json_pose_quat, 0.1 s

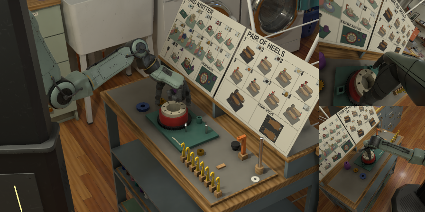R 379 -457 117, 0 -1 -100, -19 -98 1, 69, tips 19 -5 149, 20 115 150, 8 53 90, -14 48 80. Base. Camera -1246 -460 1202, 83 3 -56, 0 -100 -5
{"arm": {"position": [0.379, -0.457, 0.117], "rotation": [0.004, 0.996, -0.093, -0.001], "gripper": 0.069, "thumb": [0.019, -0.005, 0.149], "index": [0.020, 0.115, 0.150], "middle": [0.008, 0.053, 0.090], "ring": [-0.014, 0.048, 0.080]}, "base": [0.000, 0.000, 0.000]}

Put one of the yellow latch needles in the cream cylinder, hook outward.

{"arm": {"position": [0.370, -0.458, 0.118], "rotation": [0.006, 0.994, -0.110, 0.003], "gripper": 0.056, "thumb": [0.019, 0.005, 0.149], "index": [0.020, 0.105, 0.150], "middle": [0.008, 0.052, 0.090], "ring": [-0.013, 0.048, 0.080]}}
